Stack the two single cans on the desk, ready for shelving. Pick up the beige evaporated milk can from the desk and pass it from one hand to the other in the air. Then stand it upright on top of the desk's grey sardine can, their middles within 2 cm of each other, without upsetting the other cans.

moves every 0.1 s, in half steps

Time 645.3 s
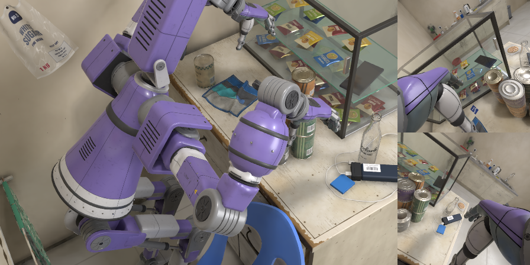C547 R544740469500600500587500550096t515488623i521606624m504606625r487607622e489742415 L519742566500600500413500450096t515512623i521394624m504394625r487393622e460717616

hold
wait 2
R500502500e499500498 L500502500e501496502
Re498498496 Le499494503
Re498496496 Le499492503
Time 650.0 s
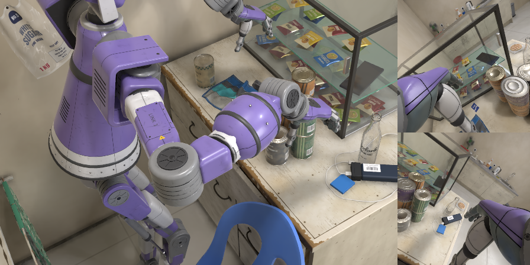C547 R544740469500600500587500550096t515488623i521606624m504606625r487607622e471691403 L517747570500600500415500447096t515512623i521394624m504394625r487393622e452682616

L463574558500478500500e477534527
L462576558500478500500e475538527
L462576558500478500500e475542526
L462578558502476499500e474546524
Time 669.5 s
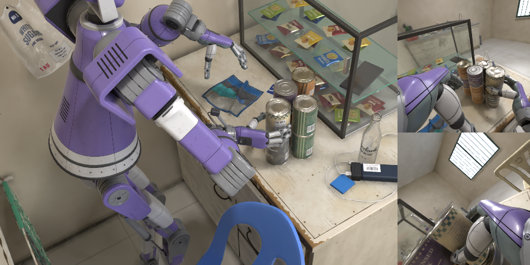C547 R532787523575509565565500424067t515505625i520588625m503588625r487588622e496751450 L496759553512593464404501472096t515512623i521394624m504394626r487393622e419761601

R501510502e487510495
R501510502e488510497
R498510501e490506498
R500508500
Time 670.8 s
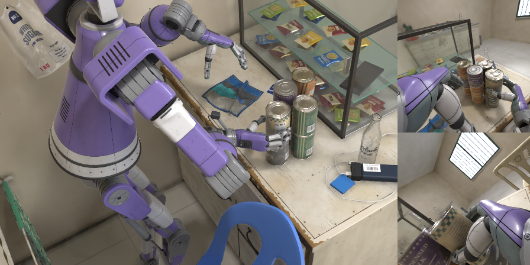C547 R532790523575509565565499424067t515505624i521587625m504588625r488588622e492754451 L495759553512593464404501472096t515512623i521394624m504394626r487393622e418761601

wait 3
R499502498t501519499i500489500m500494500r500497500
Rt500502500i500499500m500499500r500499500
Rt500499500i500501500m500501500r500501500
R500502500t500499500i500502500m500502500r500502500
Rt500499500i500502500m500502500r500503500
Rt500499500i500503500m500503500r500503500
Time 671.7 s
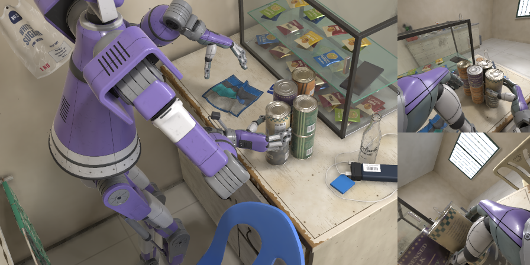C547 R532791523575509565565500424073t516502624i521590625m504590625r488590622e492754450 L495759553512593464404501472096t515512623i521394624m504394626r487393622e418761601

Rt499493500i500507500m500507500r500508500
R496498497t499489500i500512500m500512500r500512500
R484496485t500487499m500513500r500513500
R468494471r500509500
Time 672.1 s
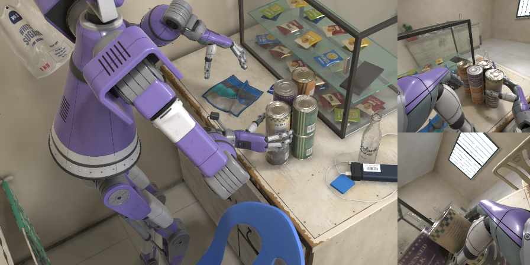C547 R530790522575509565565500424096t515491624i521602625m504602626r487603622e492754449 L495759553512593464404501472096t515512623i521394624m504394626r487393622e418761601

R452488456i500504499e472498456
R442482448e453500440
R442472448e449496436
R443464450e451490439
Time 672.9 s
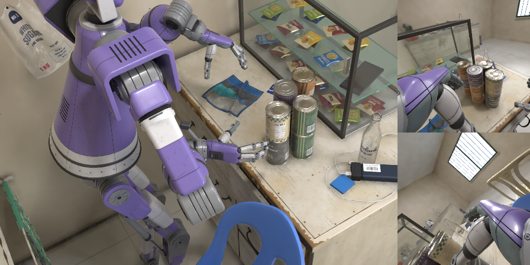C547 R510779505575509565565500424096t515488623i522606624m504606626r487607622e476750429 L495759553512593464404501472096t515512623i521394624m504394626r487393622e418761601

R492490493
hold
hold
hold
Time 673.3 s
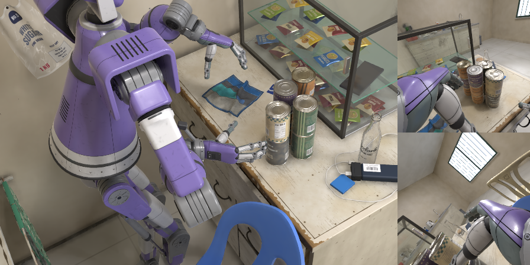C547 R509778504575509565565500424096t515488623i522606624m504606626r487607622e475750428 L495759553512593464404501472096t515512623i521394624m504394626r487393622e418761601

hold
hold
hold
hold
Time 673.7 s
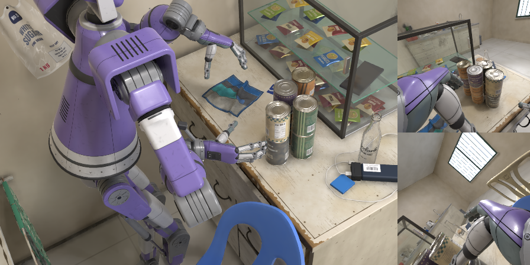C547 R509778504575509565565500424096t515488623i522606624m504606626r487607622e475750428 L495759553512593464404501472096t515512623i521394624m504394626r487393622e418761601

hold
hold
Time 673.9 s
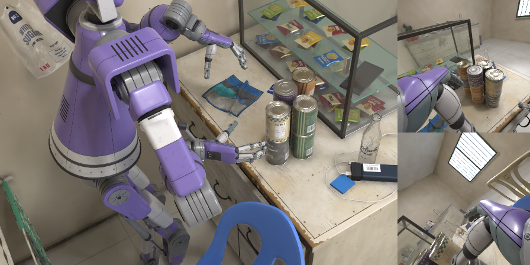C547 R509778504575509565565500424096t515488623i522606624m504606626r487607622e475750428 L495759553512593464404501472096t515512623i521394624m504394626r487393622e418761601

hold
hold
hold
hold
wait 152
done
